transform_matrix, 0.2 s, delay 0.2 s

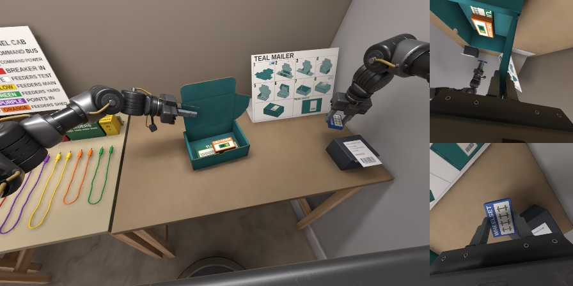R 598 -555 115, 12 -5 -99, -37 -93 0, 49. L 648 18 166, 15 -90 -42, 99 17 1, 9. Base. Camera 126 -8 610, 63 -7 -77, -11 -99 0
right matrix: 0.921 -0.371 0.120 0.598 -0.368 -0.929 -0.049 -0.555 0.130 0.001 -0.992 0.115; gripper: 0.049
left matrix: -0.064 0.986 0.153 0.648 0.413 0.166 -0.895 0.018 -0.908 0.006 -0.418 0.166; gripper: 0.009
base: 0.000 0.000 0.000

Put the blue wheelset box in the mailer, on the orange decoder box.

right matrix: 0.988 -0.103 0.120 0.600 -0.102 -0.995 -0.012 -0.516 0.120 -0.001 -0.993 0.126; gripper: 0.039
left matrix: -0.067 0.986 0.152 0.648 0.418 0.167 -0.893 0.017 -0.906 0.004 -0.423 0.165; gripper: 0.004
